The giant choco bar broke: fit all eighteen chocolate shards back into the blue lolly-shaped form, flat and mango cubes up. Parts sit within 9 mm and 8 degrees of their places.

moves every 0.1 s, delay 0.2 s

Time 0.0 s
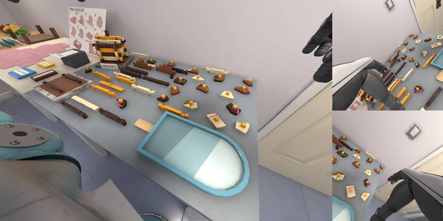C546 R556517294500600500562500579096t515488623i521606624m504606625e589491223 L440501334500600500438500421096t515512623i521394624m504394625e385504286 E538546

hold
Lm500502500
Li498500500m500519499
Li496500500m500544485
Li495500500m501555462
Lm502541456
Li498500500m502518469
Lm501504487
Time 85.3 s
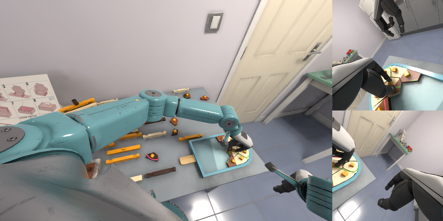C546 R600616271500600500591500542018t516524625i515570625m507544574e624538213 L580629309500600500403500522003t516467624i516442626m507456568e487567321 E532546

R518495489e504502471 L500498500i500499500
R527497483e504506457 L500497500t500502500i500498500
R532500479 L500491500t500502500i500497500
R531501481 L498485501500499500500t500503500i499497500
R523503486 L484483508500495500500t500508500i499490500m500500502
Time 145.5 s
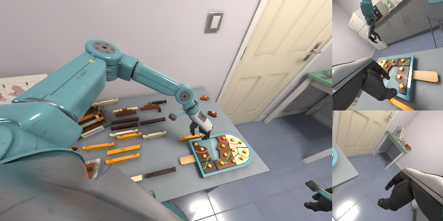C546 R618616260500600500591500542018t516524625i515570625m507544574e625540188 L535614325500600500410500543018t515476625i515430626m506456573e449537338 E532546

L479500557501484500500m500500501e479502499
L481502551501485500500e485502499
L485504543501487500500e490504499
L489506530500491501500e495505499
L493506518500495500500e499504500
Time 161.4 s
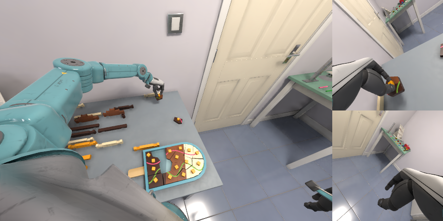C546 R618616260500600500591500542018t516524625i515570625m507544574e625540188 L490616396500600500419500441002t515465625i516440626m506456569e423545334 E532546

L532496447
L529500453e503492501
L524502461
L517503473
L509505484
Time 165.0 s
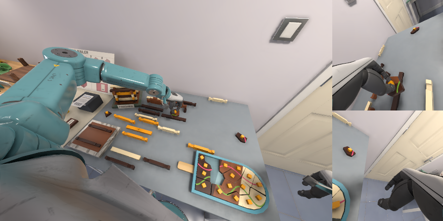C546 R615613273500600499572500569018t516524625i515570625m507544574e626538194 L515613354500600500413500450002t515465625i516440626m506456569e425540335 E532546

R491500549500465501500 L527499447499512500500
R491501549500465501500 L528499447499512500500
R491503548500466500500e495498537 L528501448500512500500
R491504544501469500500 L525502452500511500500
R492504539501472501500 L522502458499510500500
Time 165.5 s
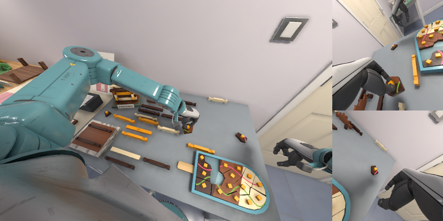C546 R610613299500600499518501598018t516524625i515570625m507544574e624534212 L529612326500600500405500470002t515465625i516440626m506456569e439541337 E532546

R494504537501474500500 L520502460499509500500
R494506538501475499500e490525532 L521503460500509499500
R493507538501474500500e488542530 L521504459500509499500e535506497
R493511535500473500500e482544534 L523505456500510500500
R494514534500474500500e472537542 L525507452500512500500
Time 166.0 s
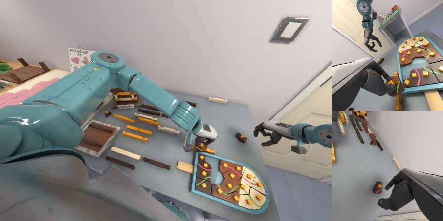C546 R606616320500600499470501596018t516524625i515570625m507544574e619543230 L541614304500600500401500487002t515465625i516440626m506456569e456544337 E532546

R495516527501480500500 L524510454500511500500
R497515516501489500500 L521512460500509500500
R500510506501495499500 L515513471499506500500t502495498
L509512484499504499500
L503508494
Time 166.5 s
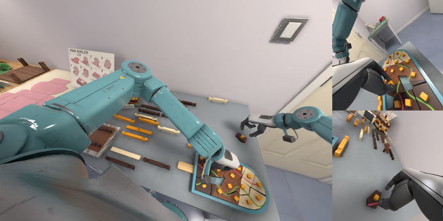C546 R604623331499600500443500583018t516524625i515570625m507544574e607557246 L552619282499600500400499504002t516465625i516440626m506456569e476551332 E532546

R500500500
hold
hold
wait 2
R501500500
Lt499495499
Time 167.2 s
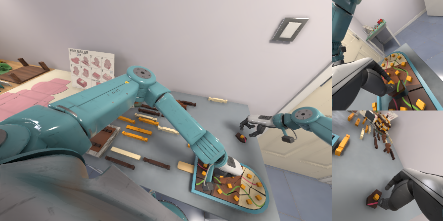C546 R604623331500600500443500582018t516524625i515570625m507544574e607557245 L553621281500600499400500505002t517465624i516440626m506456569e477553331 E532546

hold
hold
L500504501501504500500
L499508502501507501500
L499510501501506501500
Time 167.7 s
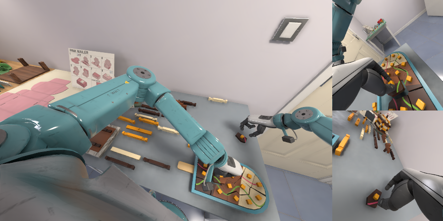C546 R604623331500600500443500582018t516524625i515570625m507544574e607557246 L553622281500600500400500507002t516465625i516440626m506456569e477553331 E532546

L499510500
L500510500
L500509500
L500507500
L500506500
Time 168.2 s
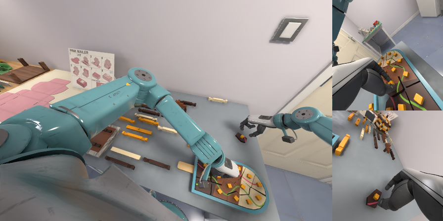C546 R604623331500600500443500582018t516524625i515570625m507544574e607557246 L553627281499600501401499513002t516465625i516440626m506456569e477555331 E532546

hold
L500501500
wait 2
L500500500499500500500t500497499i500503499
Lt500501500i500501500
L500499501i500499500
L500497500t500501500i500498500e501494501
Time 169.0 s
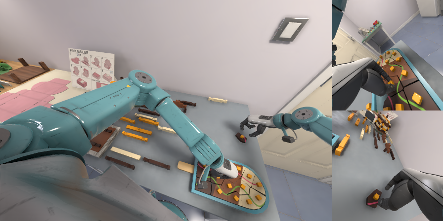C546 R604623331500600500443500582018t516524625i515570625m507544574e607557246 L553629281500600500401500513002t515465625i516440626m506456569e477556331 E532546

L500492500t500502500i500497500
L497486502t500503500i500497500
L484481510500499500500t500508500i500492500m500500502
L469480519500498500500t500509500
L456483528500496500500i499495500m500500502e450482516
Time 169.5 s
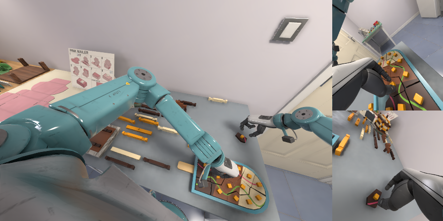C546 R604623331500600500443500582018t516524625i515570625m507544574e607557246 L551624282500600500401500512008t515469625i516436626m506456569e474551333 E532546

L448487533500496500500m500500502e437482514
L445490535500496500500m500500502e431483508
R500499500 L444493536500496501500m500500502e429484500
L444495536499495501500m500500502e427485492
L444496536500495501500e426483485
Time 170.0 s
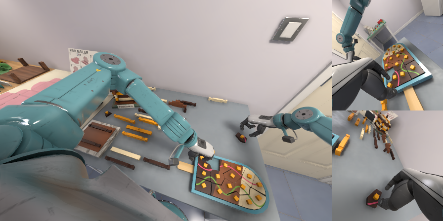C546 R604623331500600500443500582018t516524625i515570625m507544574e607556245 L527616298501600500400500506019t515477625i515430626m506456572e441542338 E532546

L443496535500496500500e425492474
L444496535500496500500m500500501e425502465
L444498535500495501500e431509458
L444499536500495501500e441510454
L443500537500496501500
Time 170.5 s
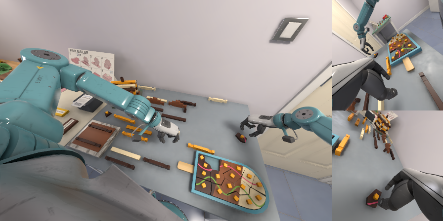C546 R604623331500600500443500582018t516524625i515570625m507544574e608556245 L497614316501600500400501497019t515477625i515430626m506456574e402541323 E532546

L443500537500496501500
L443500536500496501500
L444500536500496501500
L444501536500496500500
L444502536501496500500
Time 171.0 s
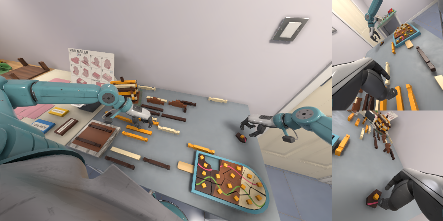C546 R604623331500600500443500582018t516524625i515570625m507544574e607556245 L467614335500600499401500489019t515477625i515430626m506456574e382545300 E532546

L444503535501496501500e494504486
L444503535500496501500e497505492
L444504536500496501500e500503499
L444506536500496501500e504501508
L444508536500496501500
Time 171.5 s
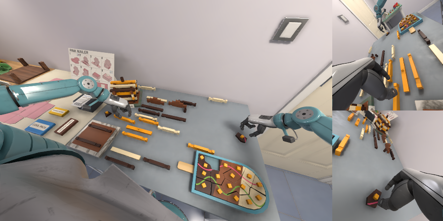C546 R604623331500600500443500582018t516524625i515570625m507544574e607557246 L437615354501600499402501481019t515477625i515430626m506456574e379547294 E532546

L445509535500496501500
L450512532500496501500
L457514527501496501500
L471513519
L485512511
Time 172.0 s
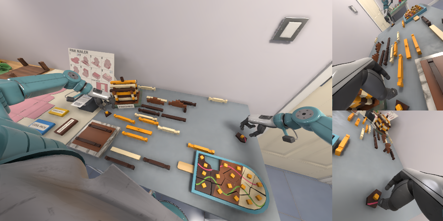C546 R604623331500600500443500582018t516524625i515570625m507544574e608556245 L409620372501600499403501474019t515477625i515430626m506456574e386544306 E532546

L494508505
hold
hold
L500500500500499500500
hold
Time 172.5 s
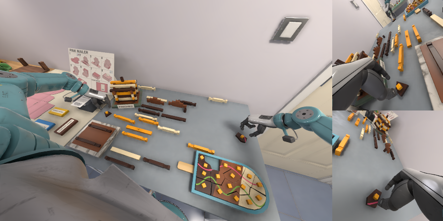C546 R604623331500600500443500582018t516524625i515570625m507544574e607556245 L403624376500600500404500473019t515477625i515430626m506456574e390544311 E532546

hold
L500507496500498500500t500493500i500507500
L499514494500497500500
L499517494500497500500t500493499i500507499
L499516497t500494499i501507499
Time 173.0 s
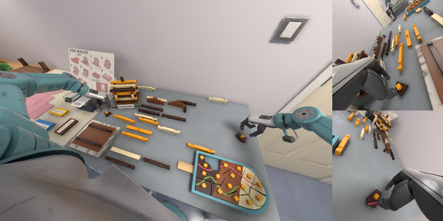C546 R604623331500600500443500582018t516524625i515570625m507544574e607556245 L403626375500600500405500470014t515474625i515433626m506456574e389545310 E532546

L500511499t500495500i501506500
L500506500
L500503500t500501500i500501500
Lt500497498i500504498m500500499
Lm500500497
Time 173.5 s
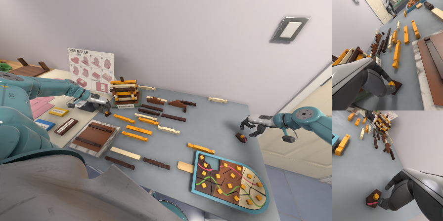C546 R604623331500600500443500582018t516524625i515570625m507544574e607556245 L403632374500600500405500468004t515467625i516441626m506456574e391546312 E532546

L500499500t500494499i500504499
L500496500m500500497
L500493500i501504499m500500497
L500489500t501496499m500500497
L501484500
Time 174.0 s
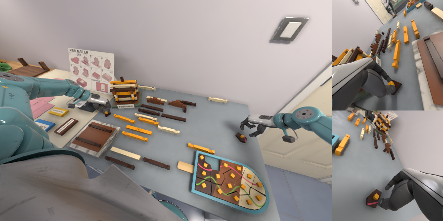C546 R604623331500600500443500582018t516524625i515570625m507544574e607556245 L403631374500600500405500468003t515466624i516441626m507456571e390545311 E532546

L504478499500498500500
L510473498500496500500
Re500500501 L527473494500491500500e483494474
L544476491500486500500
L553481488500482501500
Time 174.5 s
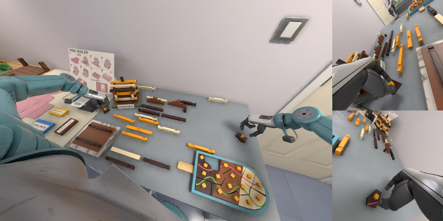C546 R604623331500600500443500582018t516524625i515570625m507544574e607556245 L406620373500600500407500464003t515467624i516442625m507456569e383544302 E532546

L558485487500481500500
L557489485500481499500
L554492484500482499500
L551494483500482499500
L550496483500483499500
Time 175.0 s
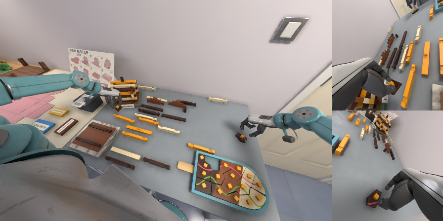C546 R604623331500600500443500582018t516524625i515570625m507544574e607556245 L434612366499600500423499437003t515467624i516442625m507456569e380540295 E532546

L551497483500482499500
L553497481500481499500
L555496479500479499500
L556497477500478500500
L556499476500479500500e546513549
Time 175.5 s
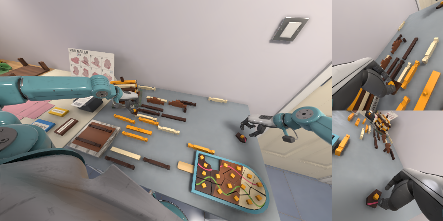C546 R604623331500600500443500582018t516524625i515570625m507544574e607556245 L461610356500600500447499415003t515467624i516442625m507456569e387542307 E532546

L555500475501479499500e558513550
L554500473501479500500e569514548
L553501470500479500500e580515541
L553502469499479500500e586515531
L552503468500479500500e589515520
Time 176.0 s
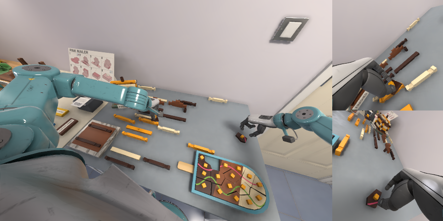C546 R604623331500600500443500582018t516524625i515570625m507544574e608556245 L491609343500600500482500402003t515467624i516442625m507456569e419550331 E532546

L552503466500479500500e591507510
L552503465500480500500e591494500
L551504464500480500500e589485490
R500500500 L549506463500480500500e583481481
L548507462500480500500e579480471
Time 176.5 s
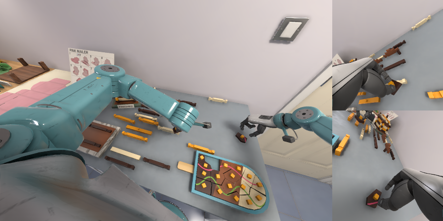C546 R604623331500600500443500582018t516524625i515570625m507544574e607556245 L518611326500600500520500402003t515467624i516442625m507456569e465551335 E532546

L548509461500480500500e570489464
L545511462500481499500e555515462
L539513465499484499500e540533463
L530514472499487499500e529531467
L519514482500492499500e518521476
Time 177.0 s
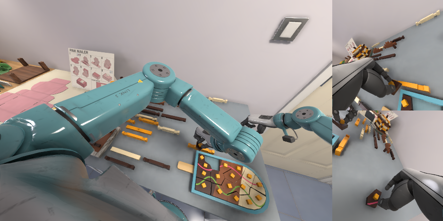C546 R604623331500600500443500582018t516524625i515570625m507544574e607556246 L542616306500600500553501415003t515467624i516442625m507456569e498552318 E532546

L510511491500496499500e508513487
hold
L500502500
hold
hold
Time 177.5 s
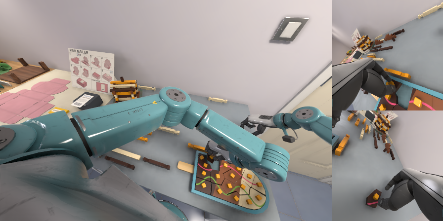C546 R604623331500600500443500582018t516524625i515570625m507544574e607556245 L550621299500600500562500422003t515467624i516442625m507456569e503559311 E532546

L501503500501499500500
L501507501501498500500
L500509501
L500509500e499509497
L500508500e499511497
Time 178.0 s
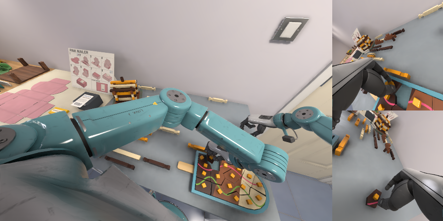C546 R604623331500600500443500582018t516524625i515570625m507544574e607556246 L550623299500600501563500422003t515467624i516442625m507456569e504560310 E532546

L500508500e499509498
L498507502e498506500
L497505503
L497504503
L497504503
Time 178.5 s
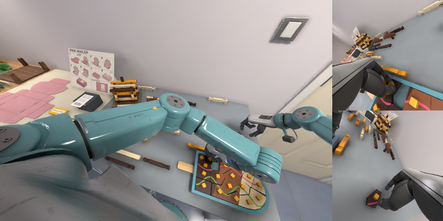C546 R604623331500600500443500582018t516524625i515570625m507544574e607556245 L549627300500600501563500423003t515467624i516442625m507456569e502564309 E532546

Le498505500
hold
hold
hold
R498509499500499500500t500507500i500495500 L500500502t501497500i500501500
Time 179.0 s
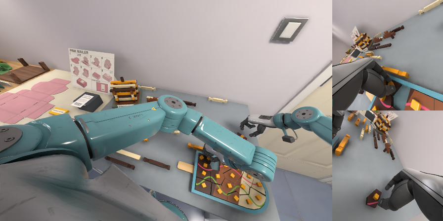C546 R604623331500600500443500582018t516524625i515570625m507544574e607557246 L549629301500600500563500422004t515468624i516442625m507456569e501566310 E532546

R495518499500498500500 Lt500499500i500499500
R496521499500498500500t500507499i500495500 L500499501t500501500
R498517499t499506499i500495500 L500497501500500501500t500501500i500498500
R499511499500499500500t499505500i500495500 L500492501t500502499i499497500e502492502
R499506500i500495500 L500486500500501500500t500502499i499496500e502485505
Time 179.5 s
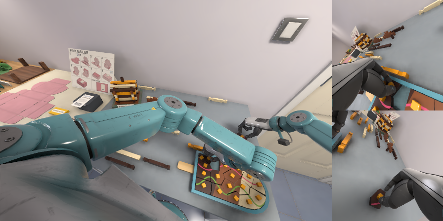C546 R603630330500600500441500581008t516531625i516565626m507544574e605561246 L549628301500600501563500422006t515470625i516442625m507456568e501565310 E532546

Rt500504500i500494500 L497477503500507500500t500507499i499491500m500500502e498479512
Rt500502499i500498499 L494470509500514500500i500491500e491474519
Rt501504498i501496498m500500498 L490470517500524500500t501504500i500493500m500500502e480473527
R500500500m500500497 L486473523500532500500m500500502e472462532
R500497500t501506499i501495499m500500497 L482478528500536501500m500500502e465456533
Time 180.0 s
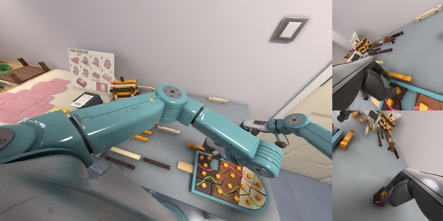C546 R602632330500600500441500581003t515534625i515560626m507544574e604562247 L547617303500600501551501414017t515476624i516432625m507456570e498554318 E532546

R500492500t500506499m500500497 L480481531500535501500m500500502e455460532
R500488500 L477484534499533501500m500500502e447470529
R499484500500501500500 L475485537499529500500e439478526
R497480498500503500500 L476488537500522500500m500500502e440489520
R492477494500506500500 L478491534500515500500
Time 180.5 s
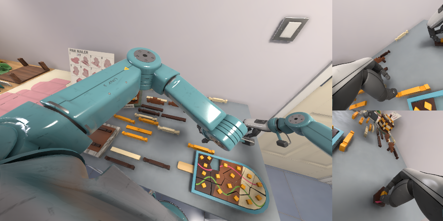C546 R602628330500600500441500581002t515535624i516560626m507544570e606559246 L536606319500600500492500400018t515477624i516430625m507456573e473536334 E532546

R482480486500512500500 L484494524
R473486479499517500500e521463477 L490497515500502500500
R470491476500519501500 L495499508
R470495477500519501500 L498500504
R470497478499518501500e505481492
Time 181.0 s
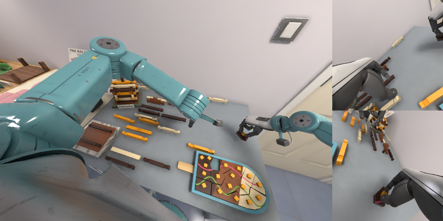C546 R594619324501600500458501591002t515535624i516560626m507544569e616544236 L528603333500600500473500404018t515477624i516430625m507456575e456534337 E532546

R469498477498518501500e506503489
R465499473499523501500e507522486
R460498470500527500500
R457499469501529500500
R457501470501528500500
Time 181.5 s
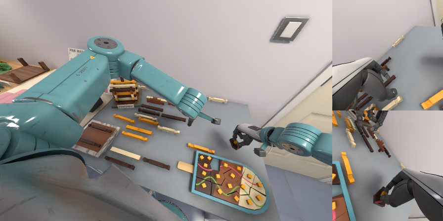C546 R577618310500600498494502600002t515535624i516560626m507544569e618545231 L528603333500600500473500404018t515477624i516430625m507456575e456534337 E532546

R462505473501525500500
R469507477500521500500
R479509484500514500500e485514518
R489508491500508500500 L500500500500501500500
R496505496
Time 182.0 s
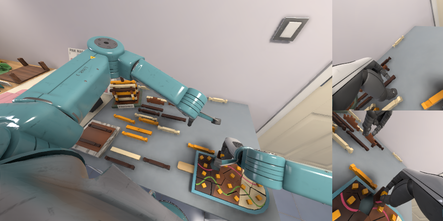C546 R557619296500600500537500593002t515535624i516560626m507544569e611556240 L528603333500600500473500404018t515477624i516430625m507456575e456534337 E532546

R499502499499501500500
hold
hold
R500504499500500499500
R499508497
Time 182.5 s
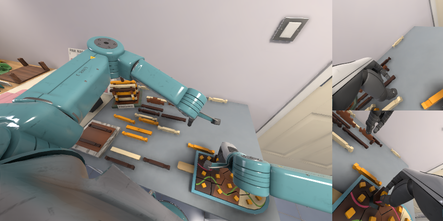C546 R555621295500600500541500591002t515535624i516560626m507544569e610557241 L528603333500600500472500404018t515477624i516430625m507456575e456534337 E532546

R499510497500501500500t501505499m500500499
R499509499
R500509500
R500509500500499500500
R500508500
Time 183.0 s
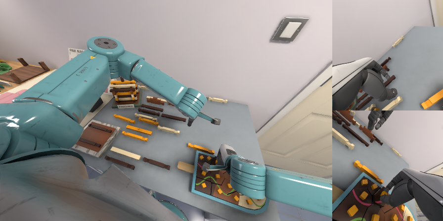C546 R555625294500600500542500591002t515535625i516560626m507544569e609560241 L528603333500600500473500404018t515477624i516430625m507456575e456534337 E532546

R501506500500499500500
hold
hold
R500500500
hold
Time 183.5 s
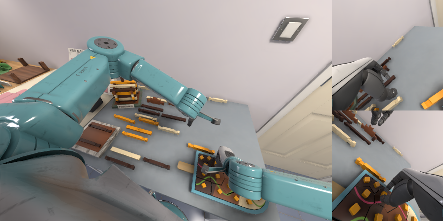C546 R555628294500600500541500591002t515534625i516559626m507544569e609562241 L528603333500600500473500404018t515477624i516430625m507456575e456534337 E532546

hold
Rt501503499i500498499
R500499500t500499500i500499500
R500498500i500501500
R500497500t500498500i500502500
R500493500t500498500i500503500
R501486500t500497500i500503500
R504475498t500492500i499508500m500500502e507482498
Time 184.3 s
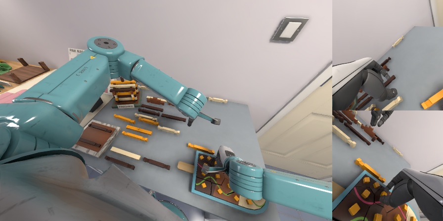C546 R555627294500600500541500591006t515532625i516562626m507544569e610561241 L528603333500600500472500404018t515477624i516430625m507456575e456534337 E532546

R510464496t500492500m500499503e512474493
R522457494m500499503e519469481
R533455493500500500500m499500502e524466468
R541456497m499500502
R544460505m500500502
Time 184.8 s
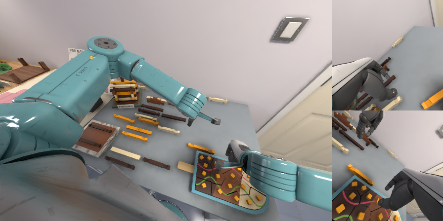C546 R564608292500600500541500591017t515524625i515569626m507543572e617547233 L528603333500600500473500404018t515477624i516430625m507456575e456534337 E532546

R541465521m500500502
R535470535
R523478542
R512485540e491491522
R505492530e492493519
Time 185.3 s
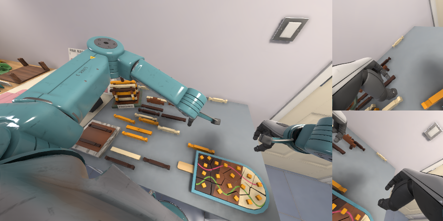C546 R583591304500600500540500591018t515523625i515570626m506543574e621537225 L528603333500600500473500404018t515477624i516430625m507456575e456534337 E532546

R502495519
R501499509
hold
hold
hold
